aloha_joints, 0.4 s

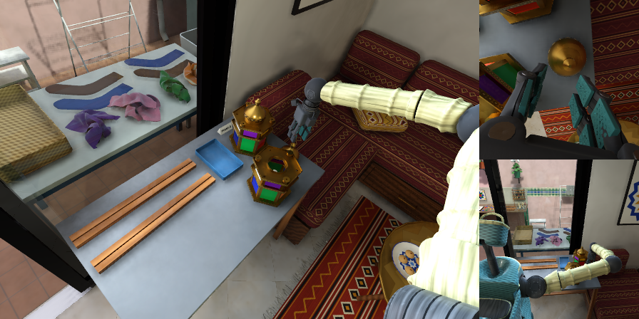R joints 131 74 27 89 -78 -68 27, 659 -695 182, -1 1 -100, -35 -94 0, 45. Torso joints 760. Base. Camera 278 83 948, 42 -48 -77, -63 -76 13
[2.293, 1.287, 0.469, 1.561, -1.358, -1.190, 0.480, 0.40, 0.760, 0.000, 0.000, 0.000]

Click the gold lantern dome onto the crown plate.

[2.192, 1.239, 0.468, 1.483, -1.311, -1.098, 0.428, 0.40, 0.760, 0.000, 0.000, 0.000]
